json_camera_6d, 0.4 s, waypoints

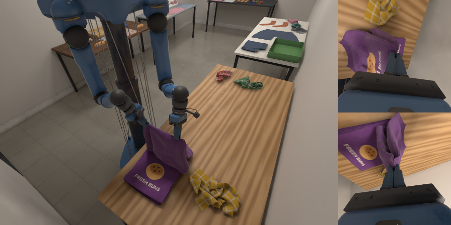R -128 65 950, 51 62 60, 44 -79 43, 6. L 40 123 877, -6 96 29, -51 22 -83, 4. Base. Camera 1798, -4 -73 -68
{"right": {"position": [-0.128, 0.065, 0.950], "rotation": [-0.736, -0.041, 0.676, 0.442, -0.786, 0.433], "gripper": 0.006}, "left": {"position": [0.040, 0.123, 0.877], "rotation": [0.859, 0.197, -0.473, -0.509, 0.219, -0.832], "gripper": 0.004}, "base": [0.000, 0.000, 0.000]}

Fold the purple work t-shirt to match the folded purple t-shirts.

{"right": {"position": [-0.115, 0.048, 0.967], "rotation": [-0.733, -0.052, 0.678, 0.449, -0.786, 0.425], "gripper": 0.006}, "left": {"position": [0.052, 0.108, 0.893], "rotation": [0.850, 0.198, -0.489, -0.524, 0.215, -0.824], "gripper": 0.000}, "base": [0.015, -0.025, 0.010]}
